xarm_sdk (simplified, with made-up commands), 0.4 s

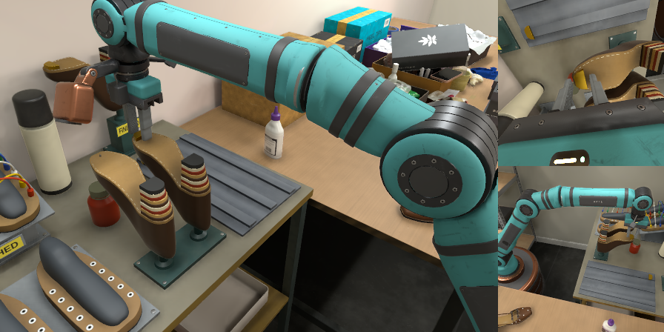R 937 -195 213, 1 -1 -100, -96 29 -1, 32. Base. Camera 490 389 622, 27 -77 -57, -93 -35 3
arm.set_servo_cartesian([937.1, -195.3, 213.0, -179.6, -0.2, -107.1])
arm.set_gripper_position(246)
base.move(0.0, 0.0, 0.0)

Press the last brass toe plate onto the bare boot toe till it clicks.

arm.set_servo_cartesian([937.7, -197.5, 227.1, -179.8, -0.2, -107.2])
base.move(0.2, -0.1, 0.0)
